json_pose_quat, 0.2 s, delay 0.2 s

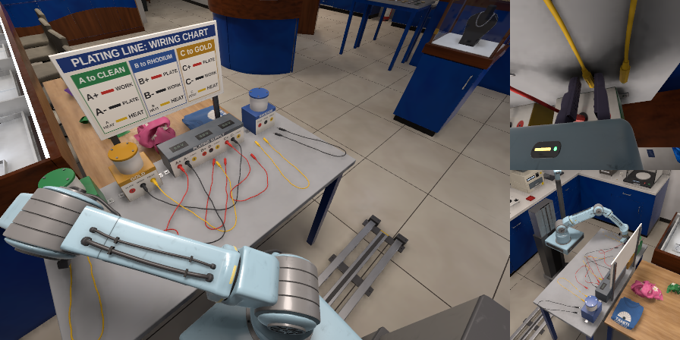R 643 338 17, 27 -4 -96, 14 99 0, 22. Base. Camera 1 132 715, 52 -45 -73, -65 -76 0
{"arm": {"position": [0.643, 0.338, 0.017], "rotation": [0.136, 0.069, 0.988, -0.010], "gripper": 0.022}, "base": [0.000, 0.000, 0.000]}

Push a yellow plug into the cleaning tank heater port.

{"arm": {"position": [0.643, 0.337, 0.016], "gripper": 0.000}}
